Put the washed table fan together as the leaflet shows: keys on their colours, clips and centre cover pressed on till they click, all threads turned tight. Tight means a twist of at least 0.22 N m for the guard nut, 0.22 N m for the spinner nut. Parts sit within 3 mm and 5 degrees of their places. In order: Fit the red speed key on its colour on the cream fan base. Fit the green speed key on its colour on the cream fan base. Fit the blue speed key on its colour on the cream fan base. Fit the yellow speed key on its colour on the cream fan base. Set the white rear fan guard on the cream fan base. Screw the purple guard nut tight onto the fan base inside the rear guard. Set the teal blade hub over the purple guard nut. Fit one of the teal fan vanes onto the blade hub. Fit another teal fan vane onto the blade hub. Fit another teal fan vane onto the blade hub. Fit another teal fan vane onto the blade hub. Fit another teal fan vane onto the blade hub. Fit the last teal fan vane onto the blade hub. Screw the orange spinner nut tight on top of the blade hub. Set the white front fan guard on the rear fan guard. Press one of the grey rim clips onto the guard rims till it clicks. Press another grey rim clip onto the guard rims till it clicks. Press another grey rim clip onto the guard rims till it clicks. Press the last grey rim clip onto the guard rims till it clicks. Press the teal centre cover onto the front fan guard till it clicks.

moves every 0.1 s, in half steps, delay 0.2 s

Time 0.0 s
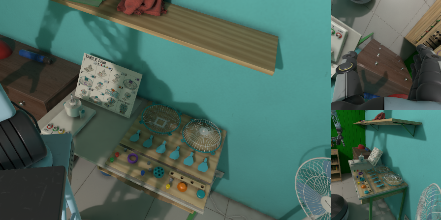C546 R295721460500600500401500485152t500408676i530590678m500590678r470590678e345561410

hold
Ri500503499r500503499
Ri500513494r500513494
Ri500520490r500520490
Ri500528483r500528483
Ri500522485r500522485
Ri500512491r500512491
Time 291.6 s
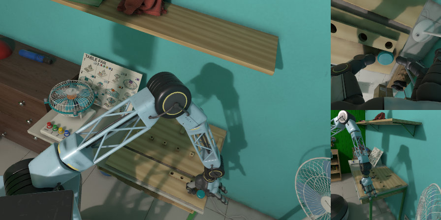C546 R583785381503600499599497485048t500463660i530624657m500535663r470624657e515621383

R500506500t500505499i500498502m500491496r500498501
Rt500499500i500502498m500503498r500503498
Rt500498501i500501499m500504499
Rt500506499i500498501m500485494r500498502
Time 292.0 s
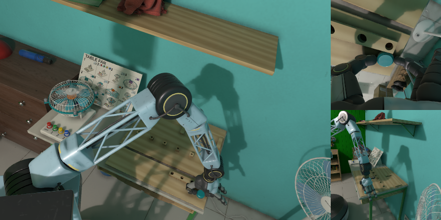C546 R583786381503600499599497485041t500466658i530623658m500530660r470623658e515622383

Rt500518492i500493506m500467484r500495505
Rt500525487i500493506m500459475r500492507
Ri500492506m500464478r500492506
Rt500526487i500492506m500463478r500491506
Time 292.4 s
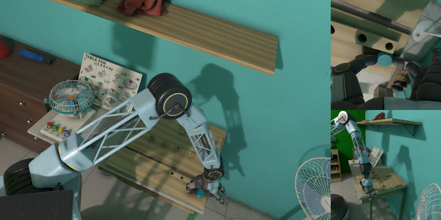C546 R583786381504600499599496485036t500466658i530618663m500525658r470618663e515621383

Ri500492506r500493505
Ri500492505r500492505
Ri500492505r500492505
Ri500492505r500493504
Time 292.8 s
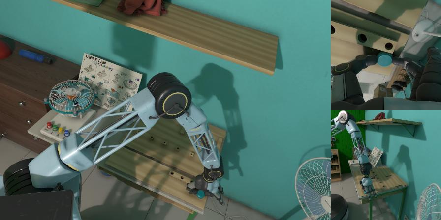C546 R583786381504600499599496485035t500467658i530610669m500526658r470610669e515621383

R497502500i500492505r500494503
R494486503501498501500i500493504r500495503
R486466509501496501500i500496502r500495503
R465450522500490500500
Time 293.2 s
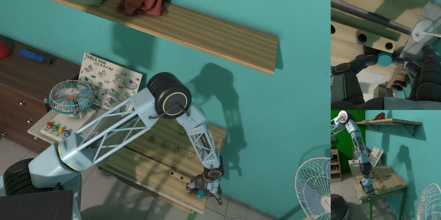C546 R583784381504600500599496486035t500467658i530599675m500526660r470601674e515620383

R438448538500484500500t500523488i500498500m500464477r500498501
R413452555500480500500t500521488m500466478
R395456565500478500500t500520490i500497501m500468480
R384458574499474499500t500519490m500470481
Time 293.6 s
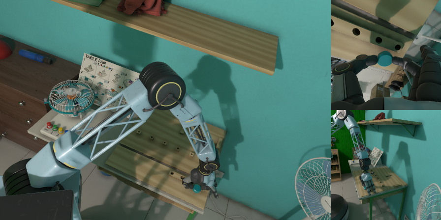C546 R569774389504600501600496497034t500468658i530597675m500526660r470598676e506609384

R381458577499472499500t500518491i500498501m500471482
R381460577499470501500m500471483
R381460574499468501500t500517491m500472483
R379460575500466500500
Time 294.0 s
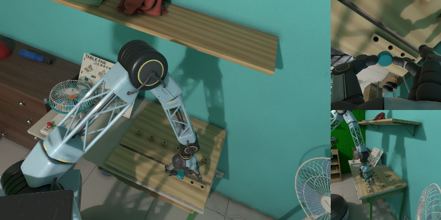C546 R545766405505600501598495517034t500468658i530595676m500526661r470598675e489597390

R379458575500464500500t500517492
R379458575500462500500
R382458575500462500500
R382460575500462500500
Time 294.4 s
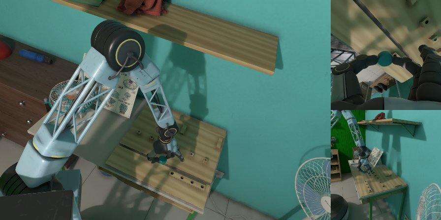C546 R521757420506600502591493541034t500468658i530595676m500526660r470598675e471587393

R382460575500460500500
R379460575500460500500
R381458577501460501500
R379458575501458501500
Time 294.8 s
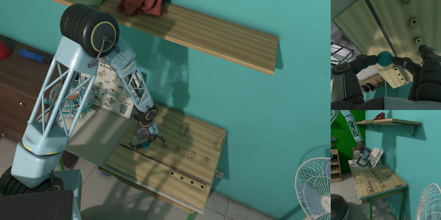C546 R500750433506600504578493562034t500468658i530595676m500526660r470598675e453580395

R382460575501458501500
R382460575500458500500
R381460577500460500500
R379460575501460501500
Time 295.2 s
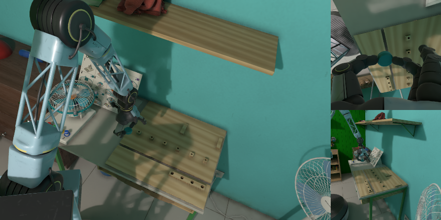C546 R473741450505600506554492584034t500468658i530595676m500526660r470598675e439575393

R379462575503460500500
R382462575503460500500
R379464575501462501500
R379466578501464501500
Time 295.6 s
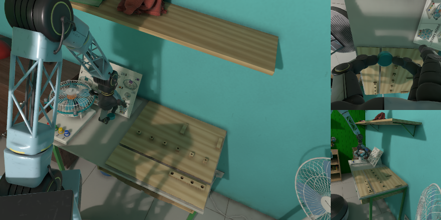C546 R452734463504600508531491595034t500468658i530595676m500526660r470598675e427573392

R381468577501464501500
R382472575501464501500
R388474572501466501500
R396476567501470501500
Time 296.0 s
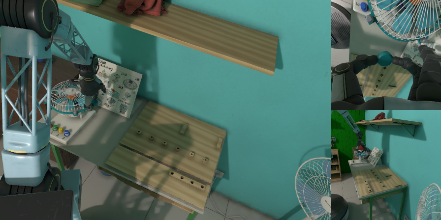C546 R427727479501600509506491599034t500468658i530595676m500526660r470598675e420574394

R405480561503472500500
R416484552503474500500
R428488545501476501500
R441492538501478501500
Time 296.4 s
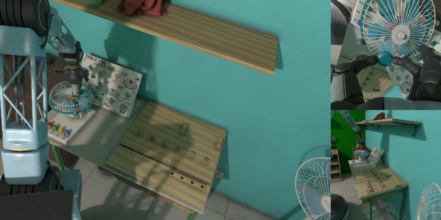C546 R408723492500600510486490599034t500468658i530595676m500526660r470598675e414577399

R452500532501482501500
R465508525501488501500
R478512514
R490510507501498501500
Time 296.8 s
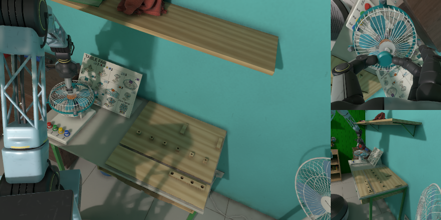C546 R397723498498599510473490596034t500468658i530595676m500526660r470598675e412580404

hold
hold
Rm500471482r500499500
hold
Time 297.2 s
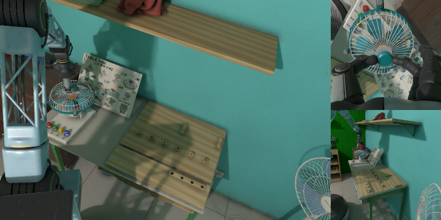C546 R396724499497599510472489596034t500468658i530595676m500526660r470598675e412581405

R501506499
R504520501r500498501
R504530501500502500500
R504532501
R501524499
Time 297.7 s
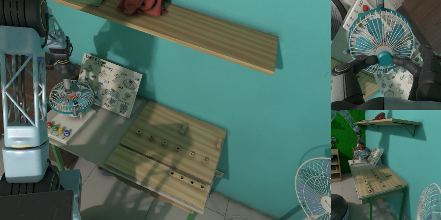C546 R396727499497599510473489596034t500468658i530595676m500526660r470596676e412582407

R501516499
R500510500
hold
hold
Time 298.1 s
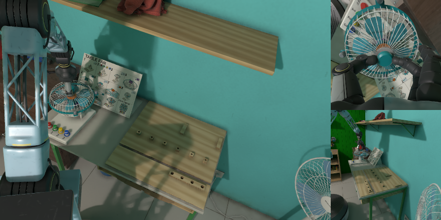C546 R397731499497599511473489596034t500468658i530595676m500526660r470595677e411583409

hold
Rt500513495m500477487
R500498500t500504498m500492496
R500496500t500499500m500500501
Rm500501500
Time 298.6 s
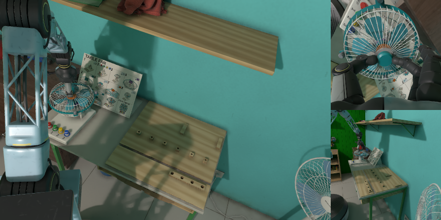C546 R397732499497599511473489596035t500467658i530595676m500526661r470595677e411584409

R500496500t500499500m500501500
R500496500t500498500m500501499
R500488500t500496500m500503500
R500480500t500504500i500530481m500497499r500530480
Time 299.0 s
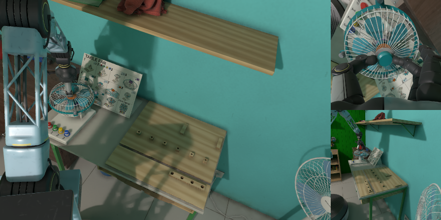C546 R397731499497599511473489596037t500466658i530595676m500527661r470595677e411583408

R500482500t500509500m500494499
R501492499m500490499
Rt500509500m500495500
Rt500509500m500495500
